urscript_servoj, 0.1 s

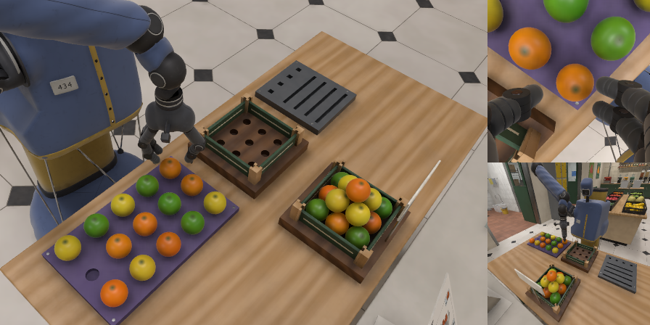R joints 146 15 -117 127 -49 37 -21, 517 38 82, 0 0 -100, -74 -68 0, 57, tips 0 -41 176, 15 39 178, -15 39 178. Torso joints 390. Base. Camera 1122 -370 945, -43 47 -77, 67 74 8
servoj([2.5400, 0.2698, -2.0459, 2.2099, -0.8600, 0.6387, -0.3653])
rq_move(159)
set_thumb([0.000, -0.041, 0.176])
set_index([0.015, 0.039, 0.178])
set_middle([-0.015, 0.039, 0.178])
set_torso([0.390])
set_base([0.000, 0.000, 0.0000])

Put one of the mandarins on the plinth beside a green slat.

servoj([2.5355, 0.2765, -2.0404, 2.2260, -0.8604, 0.6288, -0.3290])
rq_move(158)
set_thumb([0.000, -0.040, 0.176])
set_middle([-0.015, 0.040, 0.178])
set_base([0.000, 0.000, -0.0001])
